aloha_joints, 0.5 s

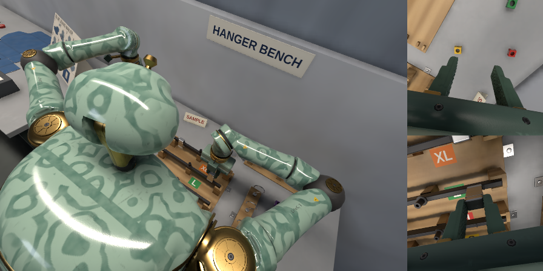R joints 100 34 -90 131 -126 109 62, 356 -100 125, 0 1 -100, 0 -100 -1, 25. L joints 113 72 -90 104 140 -125 11, 463 398 211, 0 0 -100, 91 40 0, 50. Torso joints 266. Base. Camera 1 -184 751, 59 26 -76, 54 -83 14
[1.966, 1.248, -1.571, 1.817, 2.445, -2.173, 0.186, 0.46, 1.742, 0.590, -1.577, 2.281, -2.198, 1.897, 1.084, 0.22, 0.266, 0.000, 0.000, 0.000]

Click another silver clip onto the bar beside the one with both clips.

[1.966, 1.248, -1.571, 1.817, 2.445, -2.173, 0.186, 0.46, 1.682, 0.592, -1.630, 2.275, -2.273, 1.846, 1.105, 0.14, 0.266, 0.000, 0.000, 0.000]
